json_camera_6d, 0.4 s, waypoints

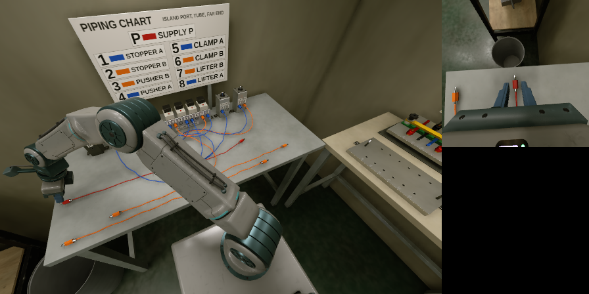R -588 178 618, -37 73 57, -44 -68 59, 25. Base. Head -24 49. Camera 638, 0 -65 -76
{"arm": {"position": [-0.588, 0.178, 0.618], "rotation": [-0.817, 0.036, -0.575, -0.442, -0.680, 0.585], "gripper": 0.025}, "base": [0.000, 0.000, 0.000], "head": [-0.421, 0.859]}

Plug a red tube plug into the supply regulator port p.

{"arm": {"position": [-0.587, 0.205, 0.648], "rotation": [-0.822, 0.027, -0.569, -0.429, -0.685, 0.588], "gripper": 0.025}, "base": [0.000, 0.000, 0.000], "head": [-0.421, 0.859]}
